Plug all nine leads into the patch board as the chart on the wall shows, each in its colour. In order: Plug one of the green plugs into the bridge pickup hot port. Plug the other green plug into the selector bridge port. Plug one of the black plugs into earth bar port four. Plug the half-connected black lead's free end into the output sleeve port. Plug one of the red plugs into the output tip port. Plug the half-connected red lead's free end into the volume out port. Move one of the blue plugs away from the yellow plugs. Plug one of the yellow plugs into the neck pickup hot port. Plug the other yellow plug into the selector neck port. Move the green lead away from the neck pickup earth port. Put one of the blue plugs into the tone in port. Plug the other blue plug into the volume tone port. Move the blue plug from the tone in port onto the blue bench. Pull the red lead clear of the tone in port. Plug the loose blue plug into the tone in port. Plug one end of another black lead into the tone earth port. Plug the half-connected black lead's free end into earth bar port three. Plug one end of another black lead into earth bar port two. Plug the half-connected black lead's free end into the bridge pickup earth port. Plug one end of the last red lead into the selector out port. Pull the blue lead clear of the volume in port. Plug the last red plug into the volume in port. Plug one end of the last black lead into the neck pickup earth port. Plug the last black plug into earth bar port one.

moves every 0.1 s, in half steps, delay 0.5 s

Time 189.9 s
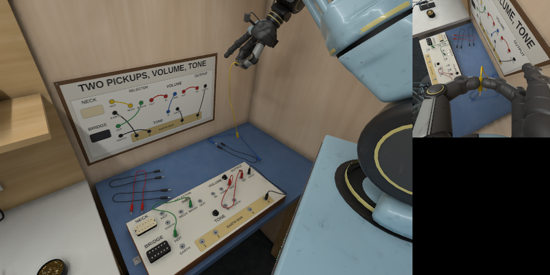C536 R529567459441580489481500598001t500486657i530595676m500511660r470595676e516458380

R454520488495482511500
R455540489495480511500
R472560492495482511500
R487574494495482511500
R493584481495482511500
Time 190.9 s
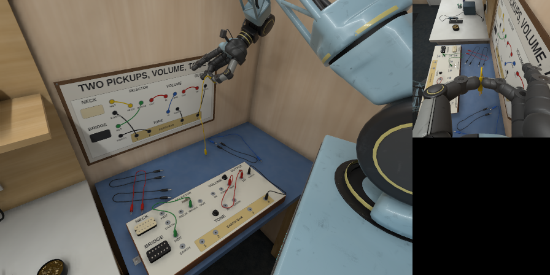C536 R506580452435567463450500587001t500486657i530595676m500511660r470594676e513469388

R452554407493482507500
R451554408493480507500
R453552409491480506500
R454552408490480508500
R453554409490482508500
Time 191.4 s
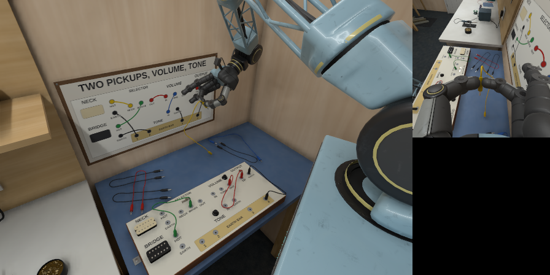C536 R497601433437558448436500576001t500486657i530595676m500511660r470594676e506482392

R451554408491482506500
R451552408491482506500
R452552407491480506500
R454558410491480506500
R455562413491482506500
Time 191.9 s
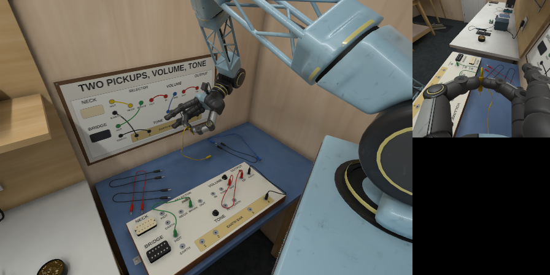C536 R485615409444549433423500564001t500486657i530595676m500511660r470594676e496490389

R455566418490484505500
R457570421491484504500
R463578427493488503500
R466582434496492502500
R472578443
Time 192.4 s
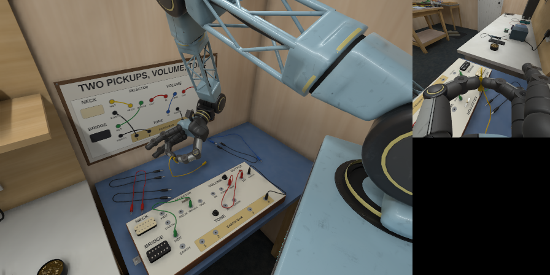C536 R473629385454540421413500550001t500486657i530595676m500511660r470594676e485502385

R478568456
R486556470
R492542483
R495524492
hold
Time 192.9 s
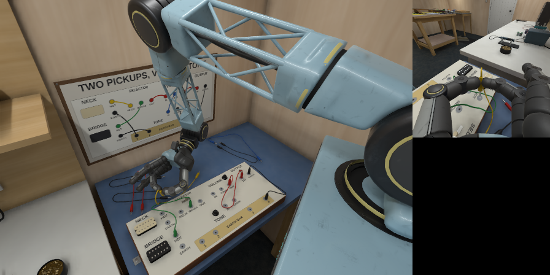C536 R463649367461534414409500541001t500486657i530595676m500511660r470594676e476520381

Rt500518489m500472480
hold
hold
R505510508
R508520514
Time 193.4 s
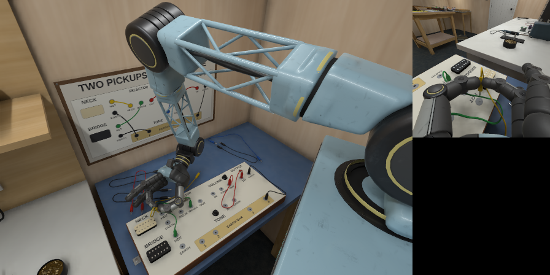C536 R461659362461534414409500541001t500486657i530595676m500511660r470594676e474528381

R505524510
R499516502
R499510497
R500506500
hold
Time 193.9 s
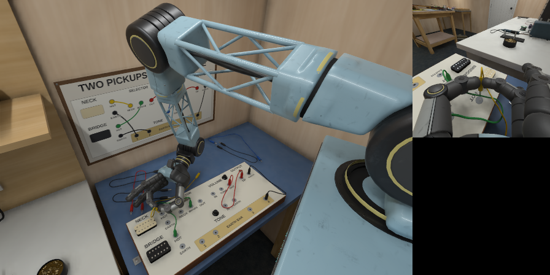C536 R462661363461534414409500541001t500486658i530595676m500511660r470594676e475530382

R500502500
hold
hold
hold
R502500504
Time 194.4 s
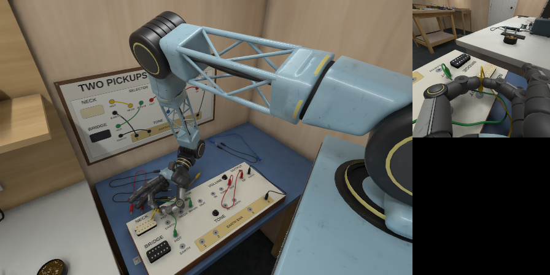C536 R462663364461534414409500541001t500486658i530595676m500511660r470594676e475532382

R505500508
R507498511507498497500
R508498514513498494500
R508500514520500491500t500519487m500470478e480468471
R506502513522500490500
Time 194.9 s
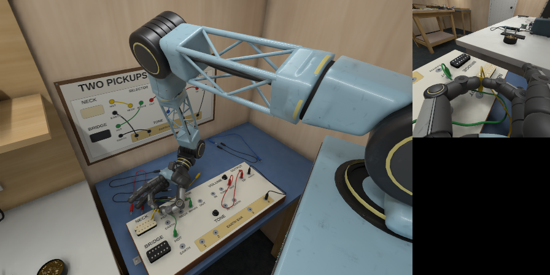C536 R462663364461534415409500542001t500486658i530595676m500511660r470594676e475532382

R504504509524500489500
R503506507520500491500
R502504508513500494500
R502504508
hold
